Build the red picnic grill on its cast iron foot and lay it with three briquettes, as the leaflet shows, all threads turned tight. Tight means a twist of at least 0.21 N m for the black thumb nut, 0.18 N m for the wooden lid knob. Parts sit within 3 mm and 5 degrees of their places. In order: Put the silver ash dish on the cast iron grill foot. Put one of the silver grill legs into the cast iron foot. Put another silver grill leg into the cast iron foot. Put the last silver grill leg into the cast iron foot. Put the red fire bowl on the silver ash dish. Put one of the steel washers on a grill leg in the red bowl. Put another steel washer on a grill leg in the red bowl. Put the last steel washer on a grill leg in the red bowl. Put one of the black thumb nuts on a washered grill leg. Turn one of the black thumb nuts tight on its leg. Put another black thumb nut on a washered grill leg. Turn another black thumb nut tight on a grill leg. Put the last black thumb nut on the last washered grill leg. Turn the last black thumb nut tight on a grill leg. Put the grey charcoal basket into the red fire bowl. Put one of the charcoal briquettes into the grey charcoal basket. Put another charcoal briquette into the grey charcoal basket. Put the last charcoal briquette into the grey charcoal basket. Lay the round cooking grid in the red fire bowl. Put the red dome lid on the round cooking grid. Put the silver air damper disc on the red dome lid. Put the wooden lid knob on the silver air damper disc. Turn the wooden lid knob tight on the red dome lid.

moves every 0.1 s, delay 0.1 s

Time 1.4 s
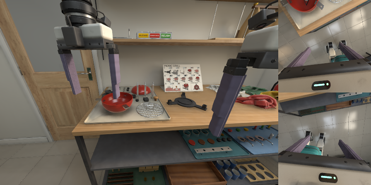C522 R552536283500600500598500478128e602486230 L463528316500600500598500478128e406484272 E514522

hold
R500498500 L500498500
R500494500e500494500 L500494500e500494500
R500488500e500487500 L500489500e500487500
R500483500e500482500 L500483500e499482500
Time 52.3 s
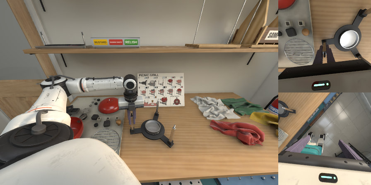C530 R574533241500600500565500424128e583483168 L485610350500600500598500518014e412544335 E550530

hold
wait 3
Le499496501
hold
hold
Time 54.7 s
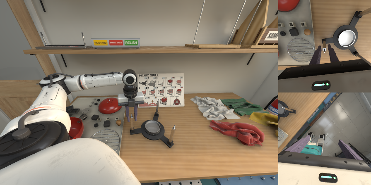C530 R574533241500600500565500424128e584484168 L485599350500600500598500517030e412541335 E550530

L485457500499494500500
L471471500499492500500
L457492500500493500500e467504476
Re499502501 L449506500500493501500e462510468
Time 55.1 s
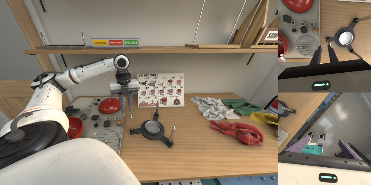C530 R574533241500600500565500424128e583483168 L473586350501600500596499527027e404540329 E550530

L448511500500493501500e463511463
L449512500500494500500
L448512499499494500500e468500457
L449511500499493501500e471491456
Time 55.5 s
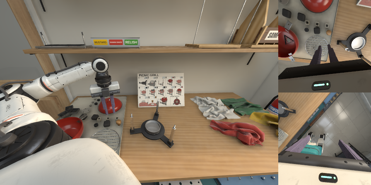C530 R574533241500600500565500424128e583483168 L450591349501600499593499537027e388543310 E550530

L449510500500493501500e478489456
L448511500501493501500e481487455
L448511500500493501500e486489460
L450511501500494500500e490495465
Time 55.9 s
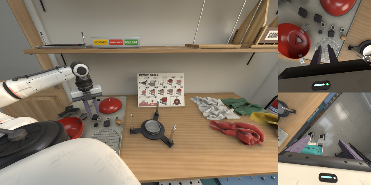C530 R574533241500600500565500424128e583483168 L427596349500600500588500547027e380538291 E550530

L454514501500494500500e493500471
L463516500500495501500e495503478
L476515500500496501500e497505487
L487511500e499502494
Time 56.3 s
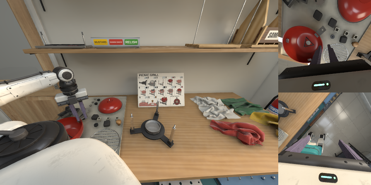C530 R574533241500600500565500424128e583483168 L410603349501600499585500553027e378540281 E550530

L495505500
L499501500
hold
hold
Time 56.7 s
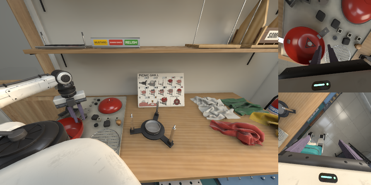C530 R574533241500600500565500424128e583483168 L409604349500600499584500554027e378539281 E550530

L501506500
L501513500501499500500
L501519500
L500521500500499500500
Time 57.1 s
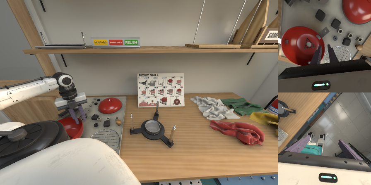C530 R574533241500600500565500424128e583483168 L409609348500600500584500554027e377540280 E550530

L500518500
L500513500
L500506500
hold
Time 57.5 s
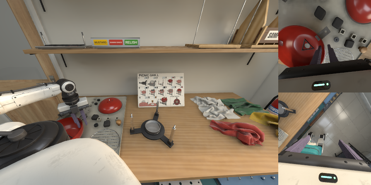C530 R574533241500600500565500424128e583483168 L409615348500600500584500555027e378541281 E550530

hold
L500500500500500500473
hold
hold
hold
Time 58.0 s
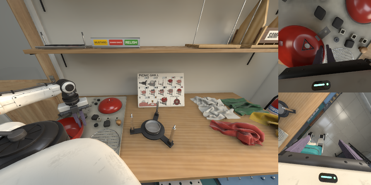C530 R574533241500600500565500424128e583483168 L409615349500600500584500555003e378541281 E550530

hold
hold
L501494500
L501484500e500500499
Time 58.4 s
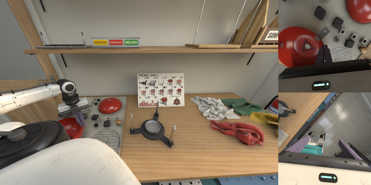C530 R574533241500600500565500424128e584483168 L410614348501600500584499555003e378540280 E550530

L499471499500499501500e501498501
L499458499e501493503
L500451499499499502500e501489505
L502448500e502488510
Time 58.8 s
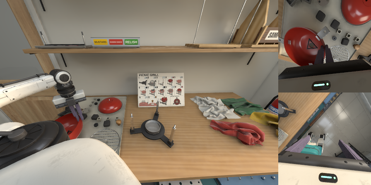C530 R574532241500600500565500424128e583483168 L410597348501600501583498556009e378538280 E550530

L506448501499499502500e503480512
L514450502e506466514
L525456504499499501500e509463518
L535463506499499501500e513463522
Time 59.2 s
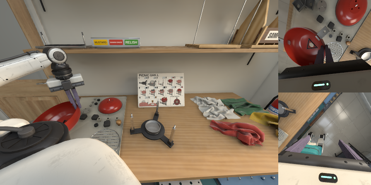C530 R574533241500600500565500424128e584483168 L416576350501600501582499557007e380527285 E550530

L542472507e517463525
L548481508499499501500e518473530
L550486509e520478532
L550489509e522485535
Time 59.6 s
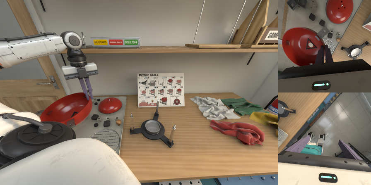C530 R574533241500600500565500424128e583483168 L437567353500600500581500559007e388513298 E550530

L551489509500499500500
L551488509
L548489509
L544490508500499501500
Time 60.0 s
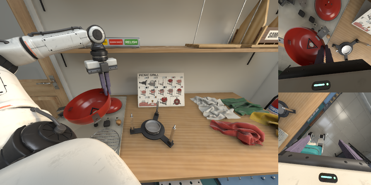C530 R574532241500600500565500424128e583483168 L459562358500600501580499559007e399513316 E550530

L542489508e533475519
L545488508e538463511
L549488508500500500500e545462509
L551488509500499500500
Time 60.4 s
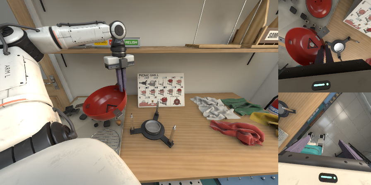C530 R574533241500600500565500424128e583483168 L479559361500600500579500561008e415500323 E550530

L552487510
L551487510
L551488510501500501500e553488509
L552489509e552500513
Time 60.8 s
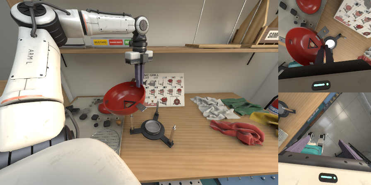C530 R574533241500600500565500424128e583483168 L502554366500600500579500562008e438491327 E550530

L552492509e551508515
L551500510500499500500e550514515
L548509509e549515510
L542522508500499501500
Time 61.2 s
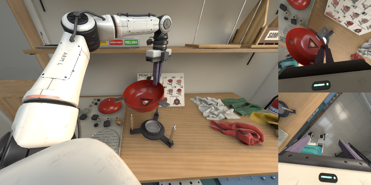C530 R574533241500600500565500424128e583483168 L525556370501600500578500563008e459497333 E550530

L535532506501499501500
L525540505
L515545504
L508546502500499501500
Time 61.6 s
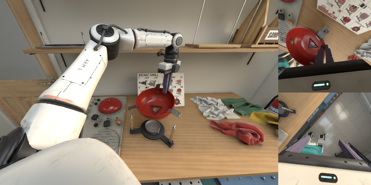C530 R574533241500600500565500424128e583483168 L537574372500600501577499564008e470504336 E550530

L504542501
L502531500
L501520500
L500508500
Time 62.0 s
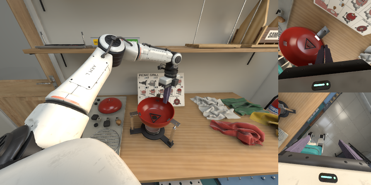C530 R574533241500600500565500424128e583483168 L538589373500600501576499565004e472509338 E550530

L499501500
hold
hold
L499498499499500502500
hold
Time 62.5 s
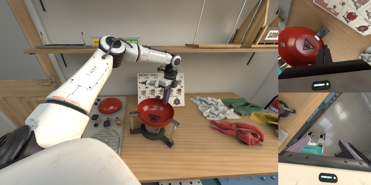C530 R574533241500600500565500424128e583483168 L538590373501600501576499565003e472509339 E550530

L500500499498500502500
L499502499495502502500
L498504498493503502500
L498505498493502502500
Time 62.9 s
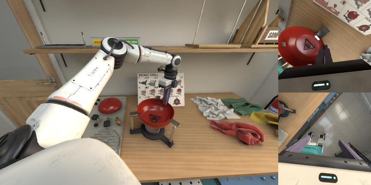C530 R574533241500600500565500424128e583483168 L538591373499600495578504563004e474512339 E550530

L499504498495501502500
L499504499
L499504499
L499504500
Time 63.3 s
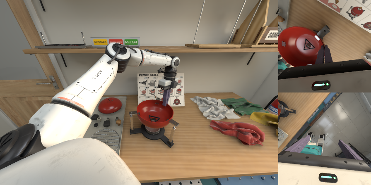C530 R574533241500600500565500424128e583483168 L538593372498600491578507562003e476515340 E550530

L499504500
L499504499
L499504499
L499505500
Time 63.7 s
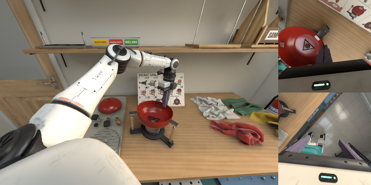C530 R574533241500600500565500424128e583483168 L538596372499600490578507562003e476516340 E550530

L499505500
L500499500
L500499500
hold
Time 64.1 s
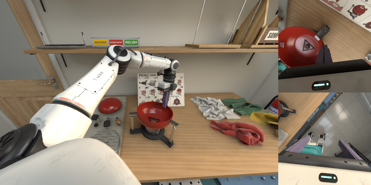C530 R574533241500600500565500424128e583483168 L538596372498599490578507562003e476516340 E550530

L499499499
hold
hold
L499492500501500501500
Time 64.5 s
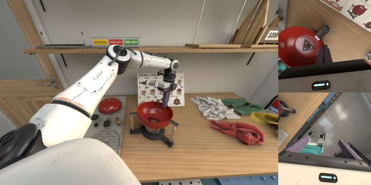C530 R574533241500600500565500424128e583483168 L538596372499600490578507562003e476516340 E550530

L499486500
L499483500
L498485500500500501500
L499491500
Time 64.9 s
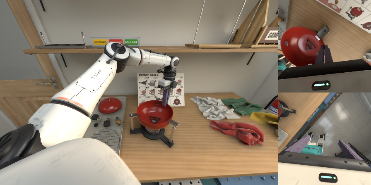C530 R574533241500600500565500424128e583483168 L538591373499600492578506562005e474513340 E550530

hold
hold
hold
hold
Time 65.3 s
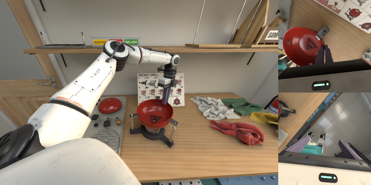C530 R574533241500600500565500424128e583483168 L538590373499600493578506562006e475513339 E550530

L500500499497501501500
L500503498495501501500e502511502
L500504497495500501500
L499505498495499502500
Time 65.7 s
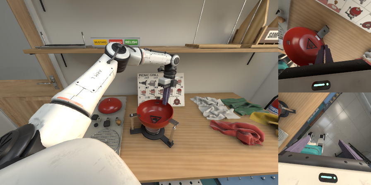C530 R574533241500600500565500424128e583483168 L538591372499599489579508561006e476516340 E550530

L500505498
L500506499
L499507499
L498507499499500500500
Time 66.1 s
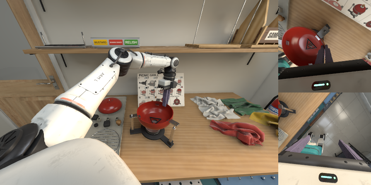C530 R574533241500600500565500424128e583483168 L538595372498599486578511561005e477519341 E550530

L498505499
L499502499
hold
hold
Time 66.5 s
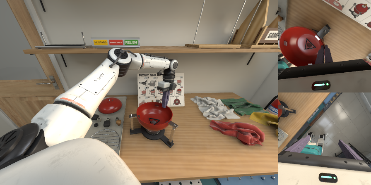C530 R574533241500600500565500424128e583483168 L538597372498599486578510561005e477519341 E550530

hold
L499493499
L499486499
L499483500
